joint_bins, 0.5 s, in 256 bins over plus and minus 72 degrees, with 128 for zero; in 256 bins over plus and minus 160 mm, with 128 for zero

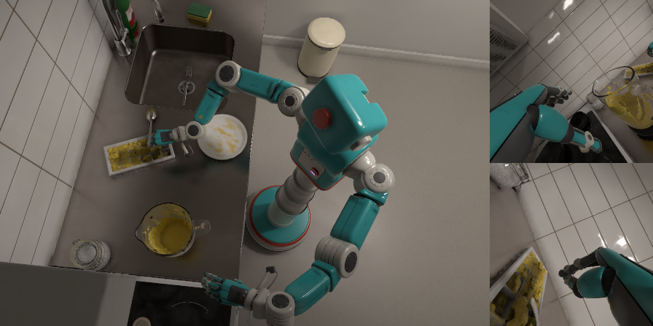R joints 50 74 -79 90 -18 -47 102, 401 -394 123, 45 -42 -79, 78 -25 58, 0, tips 7 32 79, 15 30 82, 6 35 85, -7 28 40, -14 27 36. L joints 86 24 -41 44 100 -71 -35, 486 87 333, 10 -51 -86, -60 65 -46, 63, tips 10 8 81, 14 -69 82, 3 -70 83, -8 -70 80, -19 -69 68. Torso joints 495. Camera 484 107 1153, -26 -24 -94, -77 63 5

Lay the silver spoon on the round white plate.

123 128 132 127 144 112 139 0 128 128 128 128 128 128 128 128 128 128 128 128 128 128 128 128 128 128 128 128 128 128 255 128 128 128 128 128 128 128 128 128 128 128 128 128 128 128 128
